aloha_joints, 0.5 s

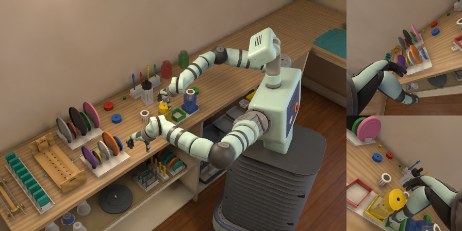R joints 113 9 -83 65 104 -114 144, 555 114 150, 0 0 -100, 89 -45 0, 73, tips 12 -3 105, 20 83 105, 5 81 106. L joints 66 114 -57 111 105 -57 49, 485 465 201, 0 0 -100, -99 -14 0, 60, tips 13 -3 104, 20 -75 105, 6 -76 105. Torso joints 188. Base. Camera -126 1331 1361, 34 -65 -68, -89 -46 0
[1.148, 1.996, -0.994, 1.943, 1.833, -0.997, 0.848, 0.75, 0.013, -0.003, 0.104, 0.020, -0.075, 0.105, 0.006, -0.076, 0.105, 1.973, 0.159, -1.450, 1.142, 1.822, -1.996, 2.516, 0.90, 0.012, -0.003, 0.105, 0.020, 0.083, 0.105, 0.005, 0.081, 0.106, 0.188, 0.000, 0.000, 0.000]

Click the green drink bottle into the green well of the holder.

[1.148, 1.996, -0.994, 1.943, 1.832, -0.998, 0.849, 0.75, 0.013, -0.002, 0.105, 0.020, -0.075, 0.105, 0.006, -0.076, 0.105, 1.949, 0.427, -1.436, 1.371, 1.828, -1.998, 2.474, 0.94, 0.013, -0.005, 0.105, 0.020, 0.084, 0.105, 0.006, 0.083, 0.106, 0.188, 0.000, 0.000, 0.000]
